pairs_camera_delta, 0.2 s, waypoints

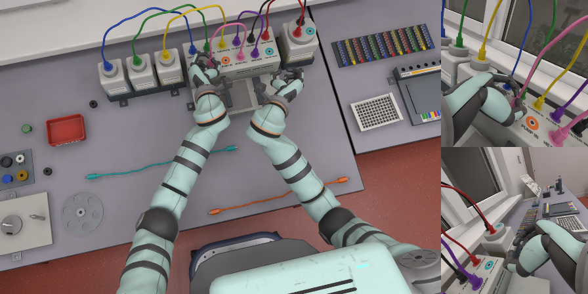R 159 -199 1014, -21 -73 65, 98 -20 9, 5, tips 15 27 90, 15 52 92, 6 36 62. L -23 -236 1063, 45 -64 62, 87 47 -15, 0, tips 20 -32 89, 23 -46 92, 6 -38 52. Base. Camera 1801, 0 -26 -97

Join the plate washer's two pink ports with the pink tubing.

R: position x=-1 y=-2 z=+2 rotation rx=+0.0 ry=+0.4 rz=+0.0 grip=-1 thumb thumb_x=+0 thumb_y=+0 thumb_z=+0 index index_x=+0 index_y=+0 index_z=+0 middle middle_x=+0 middle_y=+0 middle_z=+0 | L: position x=-2 y=-2 z=+1 rotation rx=-0.5 ry=-0.1 rz=-0.2 thumb thumb_x=-4 thumb_y=-9 thumb_z=-4 index index_x=-5 index_y=+8 index_z=-5 middle middle_x=+0 middle_y=+0 middle_z=+0 | base forward=+0 left=+0 turn_left=+0.0
